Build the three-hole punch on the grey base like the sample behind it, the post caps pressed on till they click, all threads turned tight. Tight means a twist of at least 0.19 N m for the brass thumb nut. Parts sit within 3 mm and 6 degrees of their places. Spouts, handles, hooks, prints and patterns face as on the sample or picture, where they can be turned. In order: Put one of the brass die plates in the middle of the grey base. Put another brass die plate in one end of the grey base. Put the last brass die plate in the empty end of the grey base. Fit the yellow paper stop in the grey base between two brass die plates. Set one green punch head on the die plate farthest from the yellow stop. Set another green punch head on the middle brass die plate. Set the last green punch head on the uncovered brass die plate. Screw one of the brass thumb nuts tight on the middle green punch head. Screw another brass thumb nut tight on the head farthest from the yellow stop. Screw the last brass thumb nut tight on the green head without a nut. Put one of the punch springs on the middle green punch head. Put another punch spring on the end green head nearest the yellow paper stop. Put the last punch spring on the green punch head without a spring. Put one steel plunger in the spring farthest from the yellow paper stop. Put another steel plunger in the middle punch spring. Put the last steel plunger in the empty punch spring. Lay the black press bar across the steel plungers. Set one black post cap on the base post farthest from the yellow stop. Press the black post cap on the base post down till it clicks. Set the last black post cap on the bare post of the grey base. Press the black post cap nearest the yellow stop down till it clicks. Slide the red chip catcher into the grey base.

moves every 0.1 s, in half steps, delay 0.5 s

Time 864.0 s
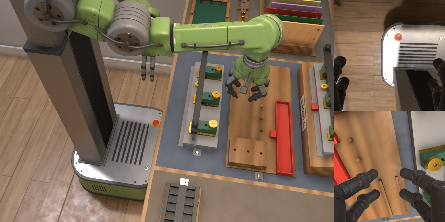C556 R558695398502599512403499523032t518476646i518524646m482524646r482476646e481630397 L482763490500600500483500401126t518574647i518426647m482426647r482574647e435646518

R527514462504418500500e561484483 L498500500
R527514462502418502500e559494485 Le496502502
R527514464500418502500e555498487 Le498500500
R527510466500422502500e549496488 Le502498500
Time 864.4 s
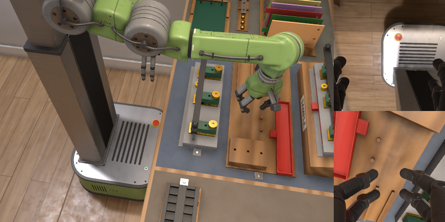C556 R564698390494599514407499464032t518476646i518524646m482524646r482476646e493625393 L482763490500600500483500401126t518574647i518426647m482426647r482574647e435646518

R519510470502434502500e539496491
R514506477500452500500e526502494 Le496502502
R507506487500470500500e514504497 Le498500500
R502506496
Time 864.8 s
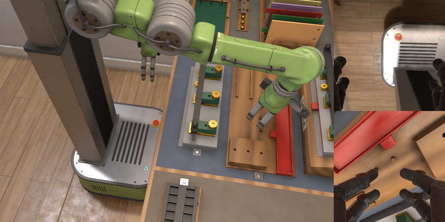C556 R569701382485598510442500418032t518476646i518524646m482524646r482476646e506622389 L482763490500600500483500401126t518574647i518426647m482426647r482574647e435647518

R498506500
R498502500
hold
R498500500
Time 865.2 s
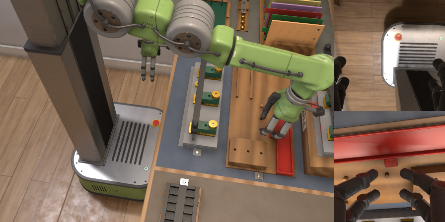C556 R574703376481598504481500402032t518476646i518524646m482524646r482476646e513622388 L482763490500600500483500401126t518574647i518426647m482426647r482574647e435647519

hold
R498506500
R496516502500502498500
R496520502
R496518502
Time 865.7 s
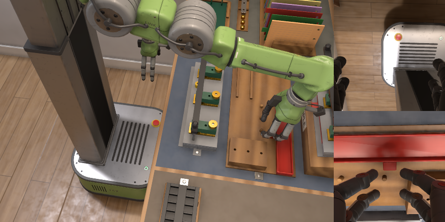C556 R574705376481598503484500401032t518476646i518524646m482524646r482476646e513622388 L482763490500600500483500401126t518574647i518426647m482426647r482574647e435647519

R500514500
R500514500
R498510500
R498504500
hold
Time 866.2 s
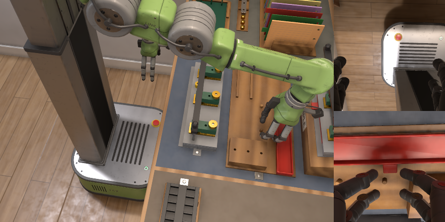C556 R574708376481598503483500401032t518476646i518524646m482524646r482476646e513624388 L482763490500600500483500401126t518574647i518426647m482426647r482574647e435647519

hold
R498500500
hold
Rt500505500i500496500m500496500r500505500
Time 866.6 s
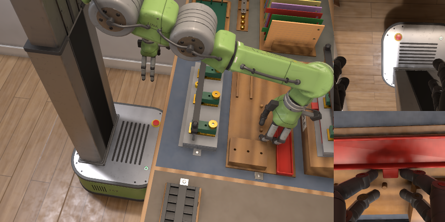C556 R574711376481598503483500401032t518476646i518524646m482524646r482476646e514624388 L482763490500600500483500401126t518574647i518426647m482426647r482574647e435647519

hold
Ri500496500m500496500
Rt500505500i500495500m500496500r500505500
Rt500505500m500496500r500505500
Ri500499500m500496500
Rt500499500i500501500m500496500r500505500
Rm500496500r500505500
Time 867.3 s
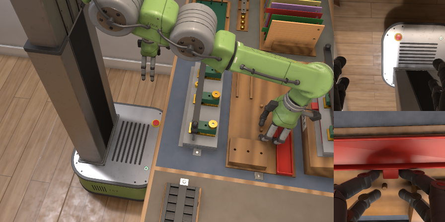C556 R574711376481598503483500401025t518480646i518521646m482521646r482480646e514624388 L482763490500600500483500401126t518574647i518426647m482426647r482574647e435647519

Rm500496500r500505500
Rm500496500r500499500
Rt500502499i500498499m500499500r500502499
Rt500507498i500490497m500493497r500510496
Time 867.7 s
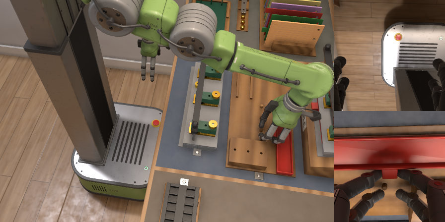C556 R574711376482598503483500401021t518483647i518520647m482516646r482485646e514624388 L482763490500600500483500401126t518574647i518426647m482426647r482574647e435647519

R498488498
R498472498t500507498i500490497m500494497r500511496
R498448500t500508498i500489497m500495498r500508497
R498424500t500509497i500488496m500494498r500507497
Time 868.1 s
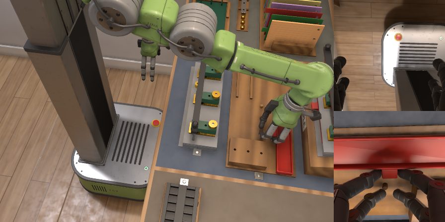C556 R574711376481598504483500401023t518481647i518521647m482512646r482486647e514624388 L482763490500600500483500401126t518574647i518426647m482426647r482574647e435647519

R494404503498500500500t500510497i500486496m500493498r500508497
R488394505t500511496i500484495m500491497r500509497
R471400515i500483494m500490496r500510496
R448418525t500512495i500481493m500489495r500511495
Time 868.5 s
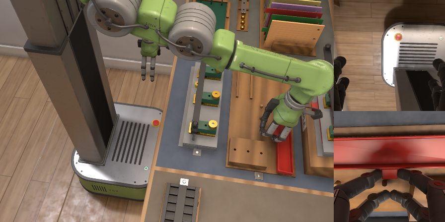C556 R574706376482598504483500401020t518483646i518519646m482507644r482494644e512623388 L482763490500600500483500401126t518574647i518426647m482426647r482574647e435647519

R421446535t500513494i500480492m500488494r500513493
R403470543t500514494i500479491m500487493r500514493
R394490547t500515494i500478491m500486493r500515492
R394496547t500516493i500476490m500485492r500516491e400522525 Le500498500
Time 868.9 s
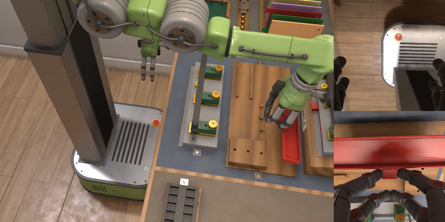C556 R571685377482598503483500401019t518484647i518519647m482506644r482495645e507617389 L482763490500600500483500401126t518574647i518426647m482426647r482574647e435647519

R394500547i500475489m500484491r500517491e400534523 Le502498500
R392502548t500517493i500474489m500482491r500518490e399536519
R392502548t501518492i500473488m500481490r500519489e399532517 Le498502502
R392502548t501519491i500472487m500480489r500520488e399520513
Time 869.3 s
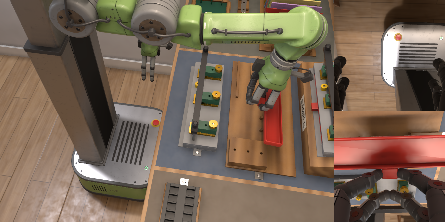C556 R553678385483598502483499401018t518484646i518518647m482506644r482495644e488618394 L482763490500600500483500401126t518574647i518426647m482426647r482574647e435647519

R394502549t500520491i500471486m500479488r500521487e400516507 Le500496500
R392504548t500521490i500470485m500478487r500522486e400510501
R396514547i500469484r500523486e403514494 Le500498500
R403530543t500522489i500468483m500476486r500524485
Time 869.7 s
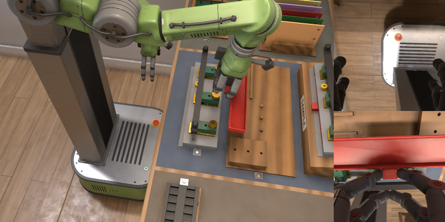C556 R531678394483598502483499401018t518484646i518518647m482506644r482495644e466625398 L482763490500600500483500401126t518574647i518426647m482426647r482574647e434647519

R423558535t500523489i500467483m500475485r500525485
R448586523t500524488i500466482m500474484r500526483
R473600510i500465481m500473483r500527483
R488600505t500525487i500464480m500472482r500528481
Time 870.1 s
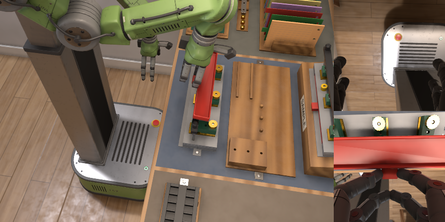C556 R510678404483598502483499401018t518484646i518518646m482506644r482496644e445628398 L482763490500600500483500401126t518574647i518426647m482426647r482574647e435647519

R498584502t500526486i500463479m500472481r500529480
R500560500t500527486i500462478m500471481r500530480
R500536498t500527485i500461476m500470479r500531478
R500520498t500528485i500460476m500469479
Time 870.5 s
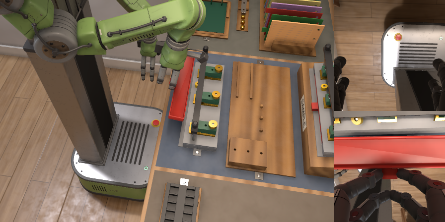C556 R498694409482598502483499401017t518484646i518518646m482505644r482496644e434637396 L482763490500600500483500401126t518574647i518426647m482426647r482574647e435647519

R500510500t500525487i500463479m500472482r500529481
Rt500519491i500471486m500480488r500521488
Rt500513495i500479492m500488494r500513494
hold
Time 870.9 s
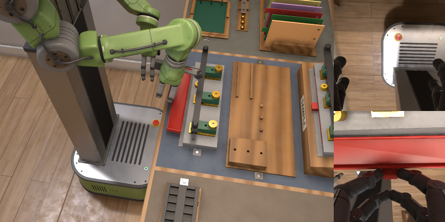C556 R498708409481598503483499401017t518485646i518518646m482505644r482496644e434642396 L482763490500600500483500401126t518574647i518426647m482426647r482574647e435647519

hold
R500500500500500496500t500514494r500514493
R500500500497498488500
R498500502496498482500
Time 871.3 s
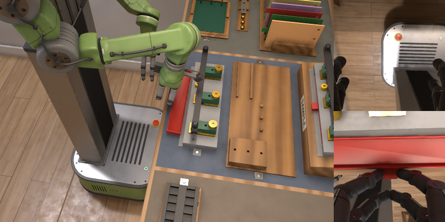C556 R498709409481598503483499401018t518484646i518518646m482506644r482495644e434643396 L482763490500600500483500401126t518574647i518426647m482426647r482574647e435647519

R496500502498500482500
R498502500499500486500
R500506500
R500508502
